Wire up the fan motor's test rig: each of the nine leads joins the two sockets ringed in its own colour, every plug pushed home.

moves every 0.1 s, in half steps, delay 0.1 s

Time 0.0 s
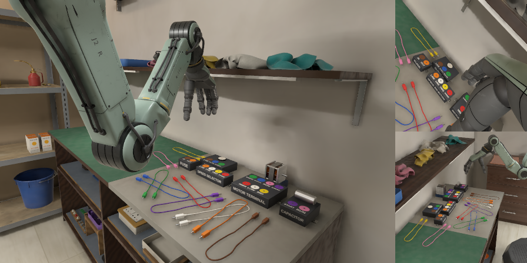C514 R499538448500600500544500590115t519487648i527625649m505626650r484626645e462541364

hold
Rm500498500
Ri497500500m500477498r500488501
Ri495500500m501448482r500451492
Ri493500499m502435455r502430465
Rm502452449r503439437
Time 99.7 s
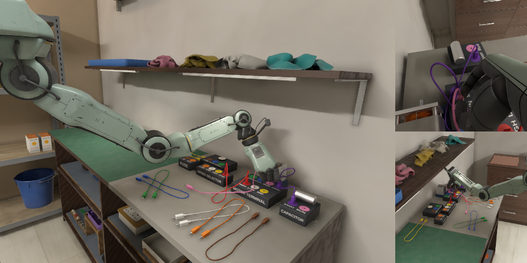C514 R576603464542585533520527406000t521542629i524568631m508554576r487552567e464568445

R495500507480500483500
R494500510474502479500t502508496i502492496
R494500510474502479500t502510495i502491495
R494500510477500480500t502511495i502489495
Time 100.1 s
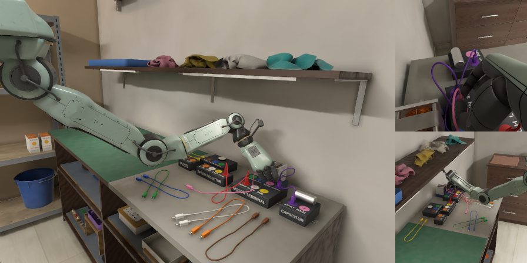C514 R575603465551583521522512403000t521542629i524568631m508554576r487552567e459573449

R496500506483500484500t502508497i501493497
R497504504i501492496
R500506500
R500508500500500500500
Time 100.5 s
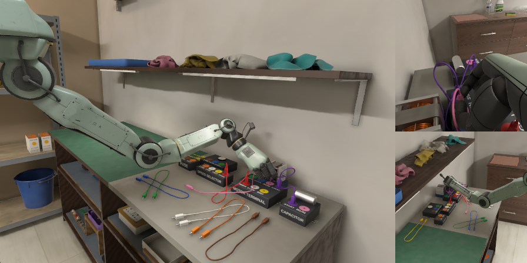C514 R575603466560579511522497402000t521542629i525568631m508554576r487552567e455576451

R500508500
R500510500
R500508500
hold
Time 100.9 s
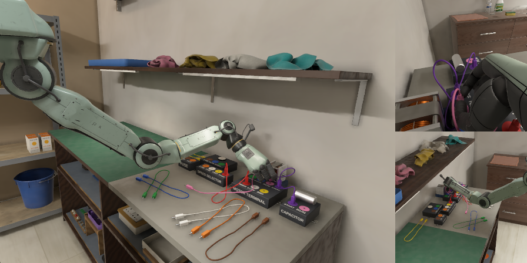C514 R575605466560579511522497402000t521542629i524568631m508554576r487552567e455577451

hold
R500508500t502510495i502490495
R500514500t503516492i503485492m500500501r500499501
R500516500t503521488i504480488
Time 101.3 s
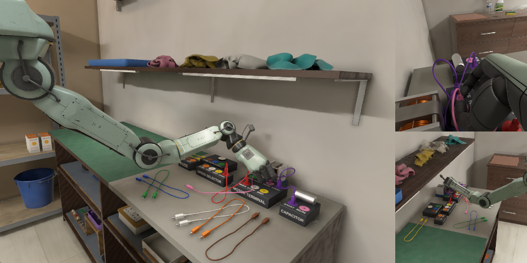C514 R575605466560579511522497402000t522542629i524568631m508554576r487552567e454577451

R500518500t504524486i505478485
R500516500t504526484i505476483r500500499
R500520500t504527483i505475482m500500499
R500524500t505527483
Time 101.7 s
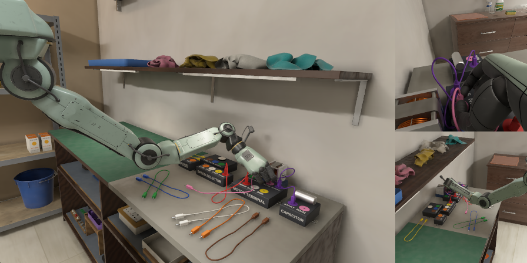C514 R575607466560579511522497402000t522543629i525568631m508554577r487551568e454577451

R500524500
R500524500
hold
hold
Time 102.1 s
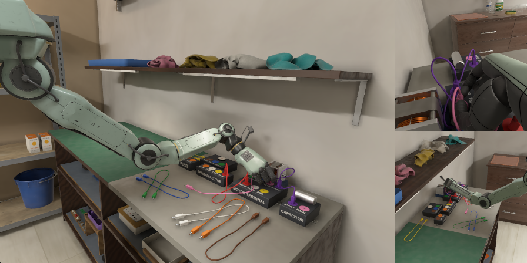C514 R575607466561579511522497402000t522543628i525568631m508554576r487551567e454577451

R500512500t504525485i505477484m500500501r500500501
R500502500t502516492i502486491m500499506r500498505
R501500502t501502499i500500498m500499510r500499506
Rt501497500i500505499m499501509r500497509
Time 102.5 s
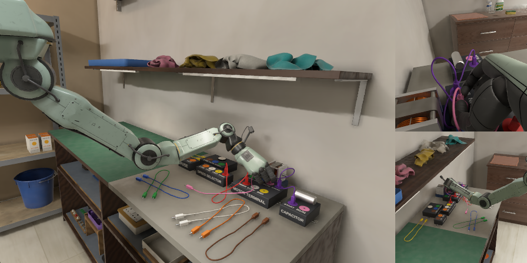C514 R575607466560579511522497402000t522543629i524568631m508553577r487551569e454577451

Rt501496500i500505499m499500505r500498508
Ri499505500m500500503r500499506
Rt500497500i499502500m500500502
R500498500i500500501m500500502
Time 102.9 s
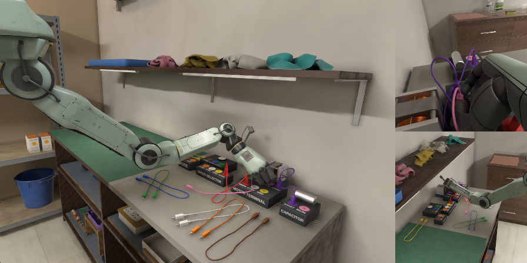C514 R575607466560579511522497402005t523540628i524573630m508553586r487548579e454577451

R502490499m500500502
R503482501
R505478502t500501501
R504478503
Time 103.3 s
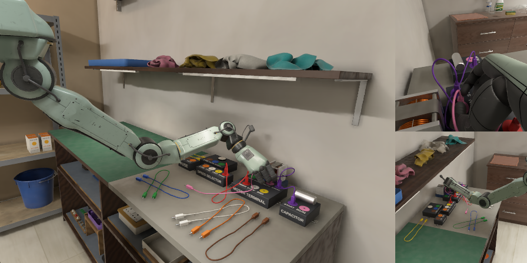C514 R575605466560579511522497402006t522538628i524574631m508553589r487548580e455576451

R503486501
Rt500501500
hold
Rt500501500i500498500
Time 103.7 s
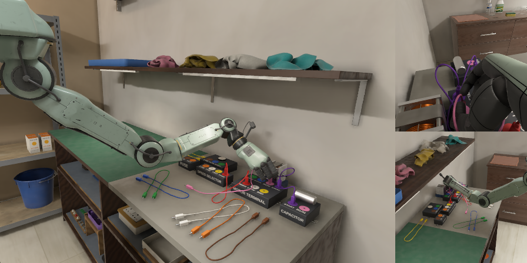C514 R576602467560579511522497402005t523539629i524574631m508553589r487548580e455575452

Rt500505500i500495500
hold
Rt500501499i500499499
Rt500505497i501494497m500499499r500500499
Rt500499500i500499500m500500501r500500501
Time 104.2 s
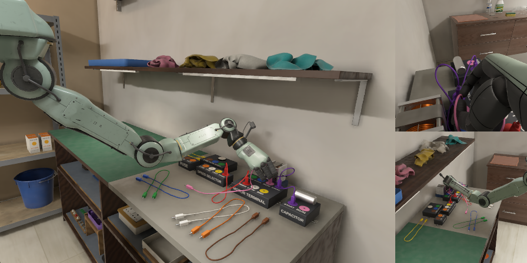C514 R576602467560579511522497402000t522543629i524570630m508553589r487548580e455575452

Rt500502499i500497499m500499500r500500499
Rt501507497i501493497m500500497r500500497
Rt500500501i500501501m500500501r499500500
R500506500m500500501r500500501
R500514500
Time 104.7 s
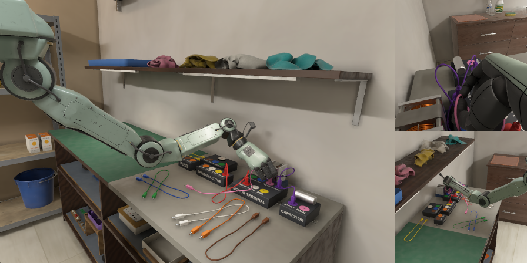C514 R576602467560579511522497402000t523545628i525566630m508552587r487548578e455575452

R497518499
R497522499
R499526498t498499501
R499532498t497499502
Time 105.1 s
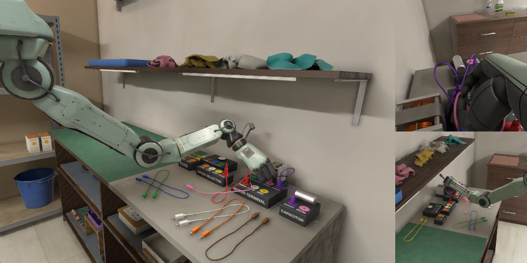C514 R575603467561579511522497402000t524545628i525568630m508552589r487548579e455576451

R499538498
R500538500t498500501i500498500
R497540499t498504499i500495498m500500497r500500497
R499542498t499507497i501492497m500500496r500500496
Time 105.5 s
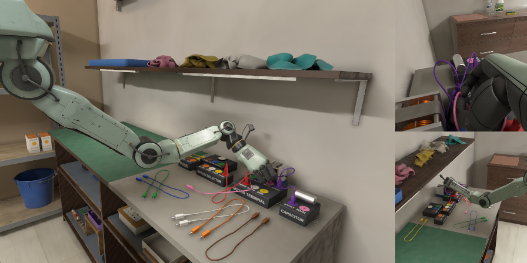C514 R575605467561578511522497402000t525545627i525568630m508552589r487548579e455576451

R497542499t499509496i502491496
Rt499512495i502489495m500500496r500500497
Rt499513494i502487494m500500496r500500497
R499540498t499514494m500500496r500500497
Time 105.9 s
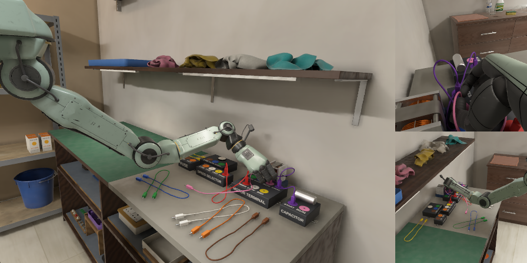C514 R575605467561578511522497402000t526545627i526568629m508552585r487549575e455576451

R499538498t499513494m500500496r500501497
R500520500t498510496i500490496m500500496r500501497
R501504502t498508497i500492497r500501497
R501502502t498506498i500494498m500501497r500501497
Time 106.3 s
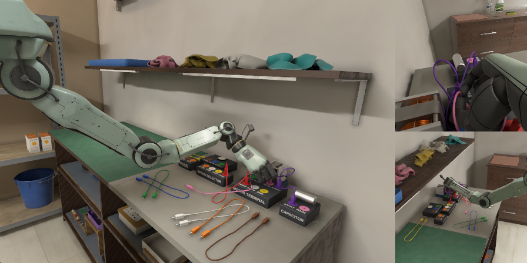C514 R575605467561579511522497402000t526545627i526567629m508552580r487549571e455576451

R497498499t498504498i501495498
R486470498t498501499i500499499m500500501r500500501
R473440496500498500500t498495501i499505500m500500507r500499506
R470426493500486500500t499489502i498511501m500499507
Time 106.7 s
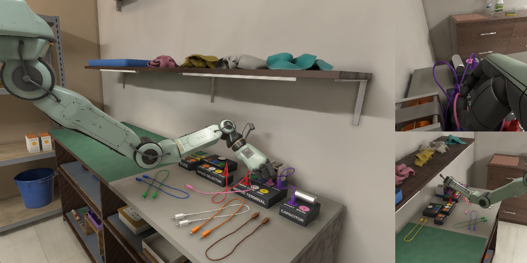C514 R574602466560579511522497402000t523547627i525565629m508553577r487550569e454577451

R471428492498474501500i499510501r500499507
R470438493498466501500t500494501i499506501m500500503r500499506
R458464492498462501500m500500506
R445488492498458501500
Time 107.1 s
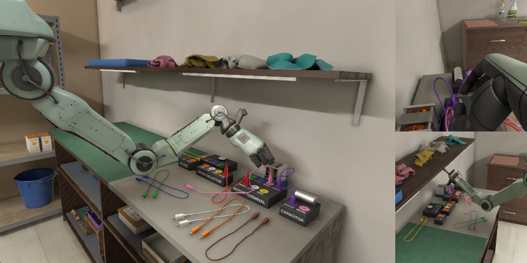C514 R567587465557580521538497408009t522537629i524576630m508552584r487549577e450583447

R436498494498452501500
R431504492498444501500
R426510490499436503500
R427514492499434503500
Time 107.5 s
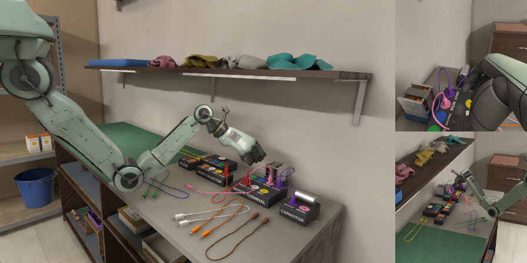C514 R553585464545581538569495428010t522536629i523577631m508552590r487548579e439595437

R432514494499434503500
R435516495497432504500
R435516495499432503500
R433518496499432503500
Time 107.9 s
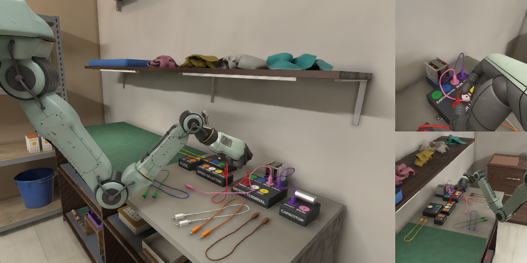C514 R536588464520582553595495471010t522536629i523577631m508552590r487548579e431602426

R431522496497430504500
R428530498497428504500
R427536501498428505500
R424550505498428505500
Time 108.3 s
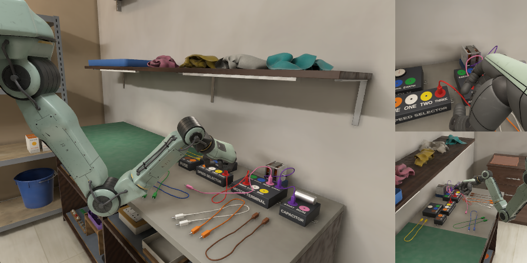C514 R519593463491584554597496523010t522536629i523577631m508552590r487548579e430603418

R423566507498428505500
R439574508498442505500
R461574511500460504500
R479552508499478503500
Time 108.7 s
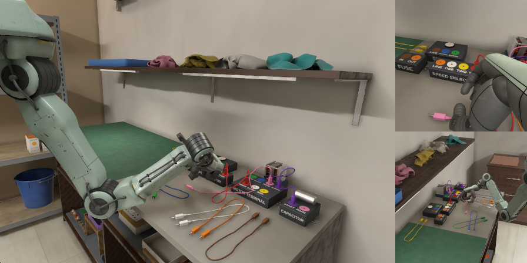C514 R502606464465584540574499567010t522536629i523577631m508552590r487548579e429603416

hold
hold
R487514511500498500500
R477526521497496499500
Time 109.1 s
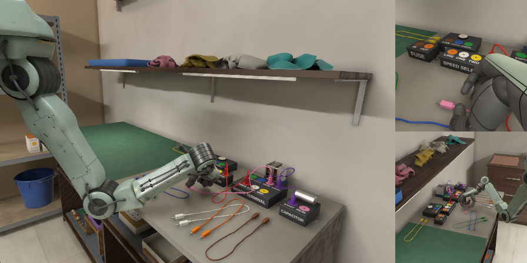C514 R500613465460584536567500574010t522536629i523577631m508552590r487548579e428604417

R477532521496498497500
R485530514498498496500
R490526507
R496520502t500502500i500498500
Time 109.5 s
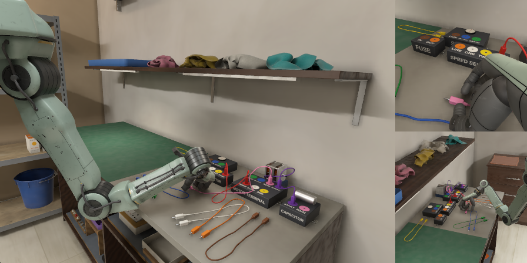C514 R495619469461585534565500576010t522536629i523577631m508552590r487548579e422606418

Rt500505500i501495500
Ri501495500
Ri500495500
Ri500495500
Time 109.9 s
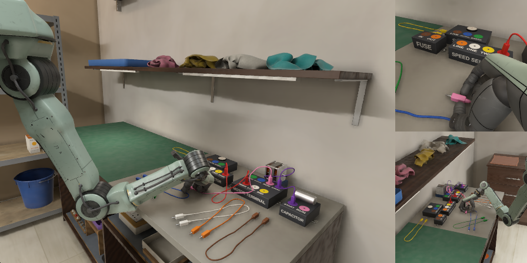C514 R495621469461586534565500576005t523539629i524573631m508552590r487548579e421607418

Ri501495500
Rt499502500i501495500
Rt499500499i500498499
Rt500505498i501494497m500500497r500500498
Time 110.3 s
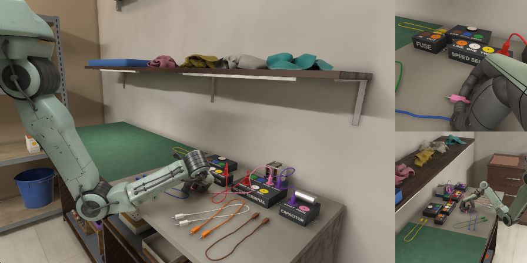C514 R495621469461586534565500576001t523540629i525569631m508552590r487548579e421607418

Rt500509496i502491495m500499496r500500496
R500504500t500511496i502490495
Rm500500496r500500496
Ri501490495m500500496r500500497
